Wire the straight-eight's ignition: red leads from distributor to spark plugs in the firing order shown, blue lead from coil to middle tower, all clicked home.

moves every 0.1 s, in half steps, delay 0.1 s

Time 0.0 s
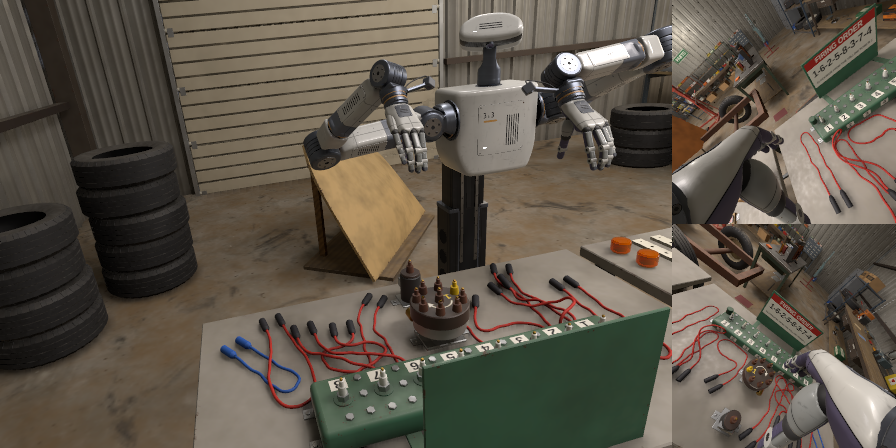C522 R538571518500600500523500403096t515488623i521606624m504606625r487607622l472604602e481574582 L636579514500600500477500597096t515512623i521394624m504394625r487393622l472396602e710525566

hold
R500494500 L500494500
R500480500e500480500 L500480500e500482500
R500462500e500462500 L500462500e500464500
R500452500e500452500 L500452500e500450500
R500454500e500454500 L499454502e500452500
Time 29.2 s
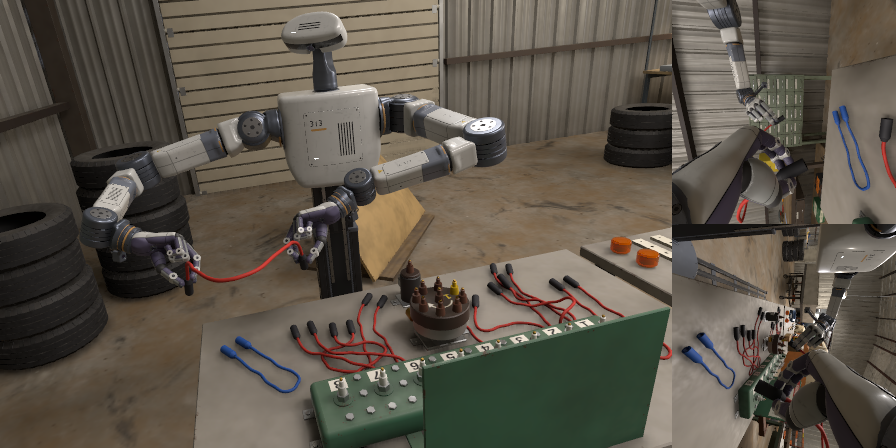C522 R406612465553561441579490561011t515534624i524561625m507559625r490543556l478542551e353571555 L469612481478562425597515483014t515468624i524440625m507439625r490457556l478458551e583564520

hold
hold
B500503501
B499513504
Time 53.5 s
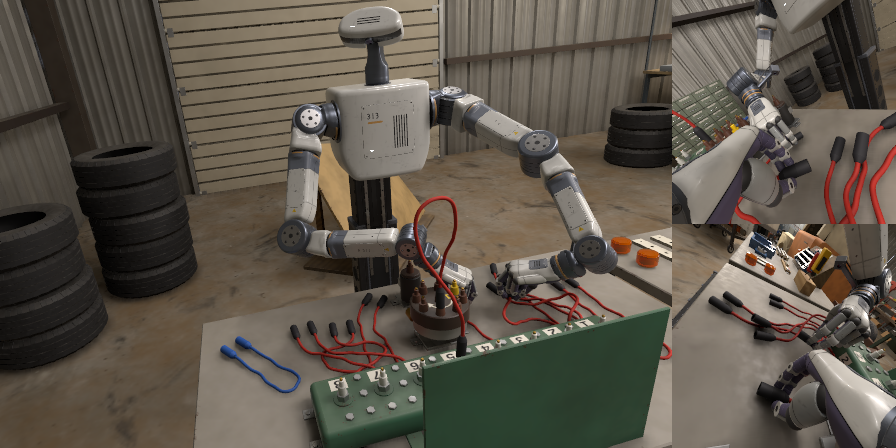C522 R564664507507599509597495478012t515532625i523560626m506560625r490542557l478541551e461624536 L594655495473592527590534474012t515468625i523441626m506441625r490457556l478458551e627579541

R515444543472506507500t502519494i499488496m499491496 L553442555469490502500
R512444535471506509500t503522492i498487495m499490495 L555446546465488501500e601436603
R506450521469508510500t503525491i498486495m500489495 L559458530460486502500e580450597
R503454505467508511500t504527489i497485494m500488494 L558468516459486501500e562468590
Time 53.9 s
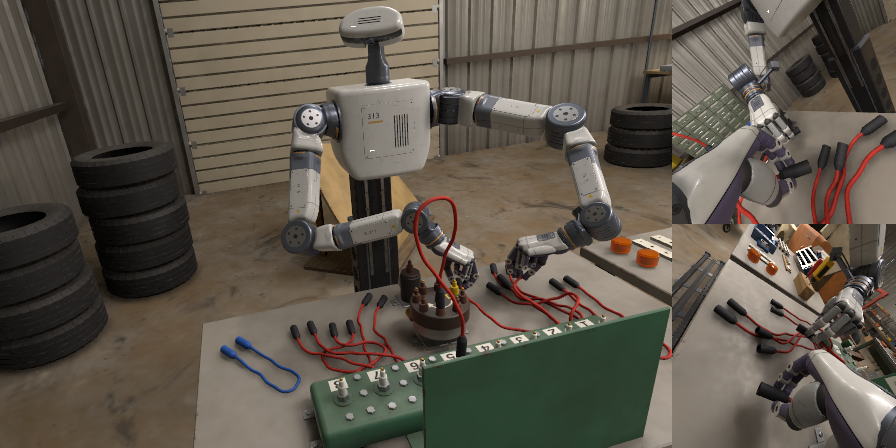C522 R567654514501599490597496475012t515532625i524559626m506560625r490543556l478541551e465626538 L605644504470595504592530473012t514468624i524442626m506441625r490457556l478458551e652563561

R501458496467508511500 L558478506459486501500
R498462490467506511500t503524491i497487495m499490495 L558480503459488501500
R498462487467506511500t503520494i498489496m499491496 L558482503459488501500
R496464489465506512500 L558482503459488501500
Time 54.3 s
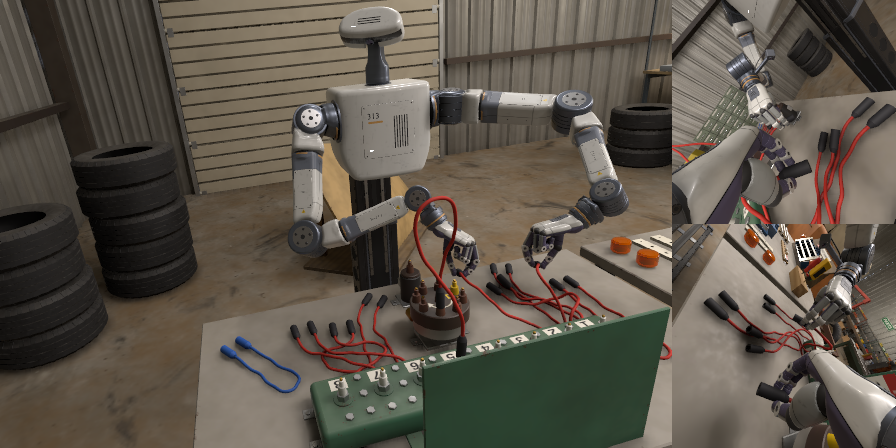C522 R567646513494596471596498472012t515533625i524559626m507560625r490543556l478541551e468625537 L614640504470593479593525474012t515468625i524442626m506441625r490457556l478458551e660561574

R496466489465508512500 L557482502459486501500
R496466486467508511500 L557482502459486501500
R496466486467508511500 L558482501456486501500
R496466486467506511500 L558484501457486500500
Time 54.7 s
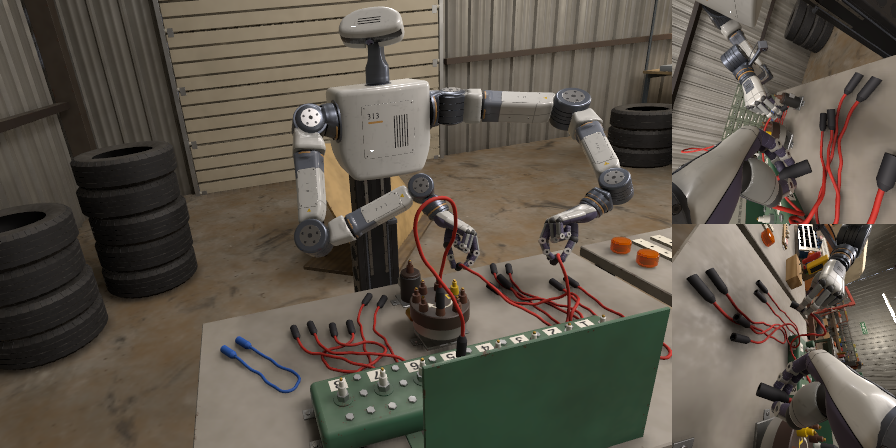C522 R566639510485586451595498467013t514532625i524559626m507560625r490543556l478541551e472624535 L625636503471583452595519476012t515468625i524442626m506441625r490457556l478458551e665561588

R498466487467506511500 L552486498459486501500
R498466485467506511500 L545484492459488501500
R495468482467508511500 L537486479459488501500
R494468479467508511500 L525486466459488501500
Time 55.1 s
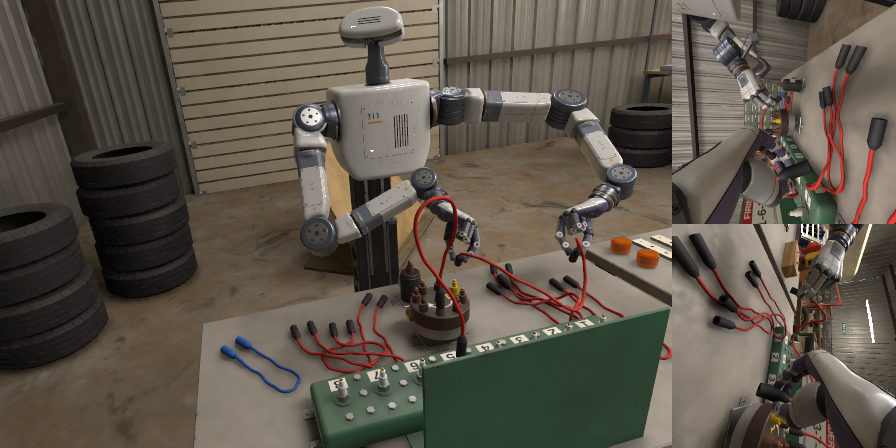C522 R564631506476570433593498464013t514532625i524559626m507560625r490543556l478541551e477622532 L637632501476564427597514480012t514468625i524442626m506441625r490457556l478458551e667564600

R496470475467508511500 L496488441462488501500
R495470469464508511500 L469488420465488501500t507474490i496516493
R491474462464508511500t505520493 L444490403473490500500
R487476454467506511500 L431494399479492500500e483530432
